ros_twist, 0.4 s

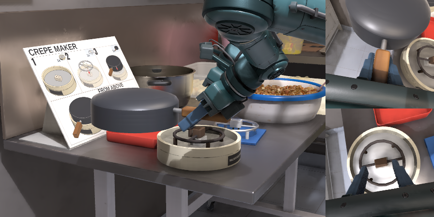R 482 -119 887, 47 -6 -88, -14 -99 0, 52. L 459 94 913, 74 -10 -67, -14 -99 0, 24. Base. Camera 179 1005 1171, 34 -91 -23, -94 -35 0

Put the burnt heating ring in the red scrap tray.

right_twist: {linear: {x: 0.027, y: -0.008, z: -0.077}, angular: {x: 0.00, y: 0.00, z: 0.00}}
right_gripper: {position: 0.052}
left_twist: {linear: {x: 0.000, y: 0.000, z: 0.000}, angular: {x: 0.00, y: 0.00, z: 0.00}}
left_gripper: {position: 0.000}
cmd_vel: {linear: {x: 0.000, y: 0.000}, angular: {z: 0.000}}
